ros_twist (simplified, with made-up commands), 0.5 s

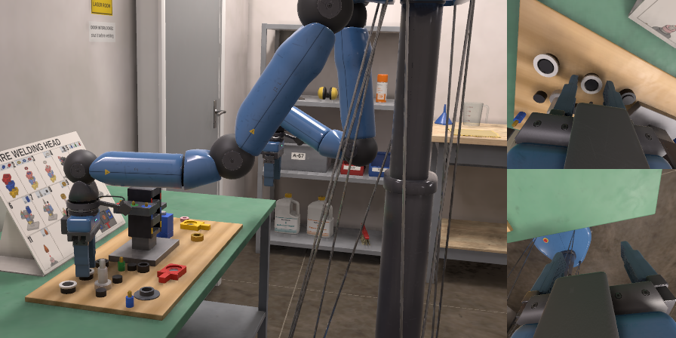R 292 -324 970, 0 0 -100, 0 -100 0, 94. L 561 359 899, 0 0 -100, 27 -96 0, 45. Base. Camera -88 1485 1395, 23 -95 -21, -97 -24 3

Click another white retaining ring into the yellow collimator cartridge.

right_twist: {linear: {x: 0.000, y: 0.000, z: 0.000}, angular: {x: 0.00, y: 0.00, z: 0.00}}
right_gripper: {position: 0.094}
left_twist: {linear: {x: 0.001, y: 0.000, z: -0.003}, angular: {x: 0.00, y: 0.00, z: 0.00}}
left_gripper: {position: 0.031}
cmd_vel: {linear: {x: 0.000, y: 0.000}, angular: {z: 0.000}}
